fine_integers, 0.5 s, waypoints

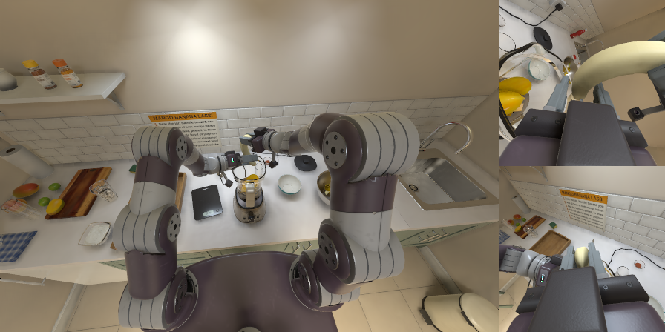R 537 -45 1430, 69 59 -43, 65 -76 -1, 25. L 514 -67 1325, 31 -92 -25, -44 -37 82, 49. Base. Head -6 49. Camera 21 -8 1863, 65 -6 -76, -10 -100 0
53712,-4486,142959,-22342,-8107,-14135,2547,51412,-6737,132546,18510,-2244,6217,4914,0,0,0,-965,8614

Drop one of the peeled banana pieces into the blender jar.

53659,-4430,143000,-22336,-8117,-14137,2315,51352,-6685,132559,18526,-2185,6252,4014,-1,12,-1,-971,8621
